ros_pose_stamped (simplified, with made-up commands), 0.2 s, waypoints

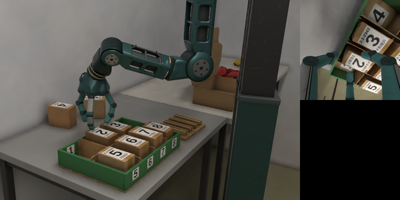R 366 87 916, 0 0 -100, -94 35 0, 63, tips 0 -40 153, 35 20 152, -34 20 152. Base. Camera -10 1030 1333, 19 -93 -32, -98 -22 4
pose: {position: {x: 0.3657, y: 0.0871, z: 0.9160}, orientation: {x: 0.568, y: -0.823, z: 0.001, w: 0.000}}
gripper: {position: 0.0626}
thumb: {thumb_x: 0.0000, thumb_y: -0.0396, thumb_z: 0.1527}
index: {index_x: 0.0345, index_y: 0.0199, index_z: 0.1521}
middle: {middle_x: -0.0341, middle_y: 0.0197, middle_z: 0.1520}
base: {forward: 0.0000, left: 0.0000, turn_left: 0.000}

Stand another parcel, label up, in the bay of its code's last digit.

pose: {position: {x: 0.4037, y: 0.0516, z: 0.9350}, orientation: {x: 0.510, y: -0.860, z: 0.001, w: 0.000}}
gripper: {position: 0.0736}
thumb: {thumb_x: 0.0000, thumb_y: -0.0456, thumb_z: 0.1527}
index: {index_x: 0.0395, index_y: 0.0229, index_z: 0.1531}
middle: {middle_x: -0.0391, middle_y: 0.0227, middle_z: 0.1530}
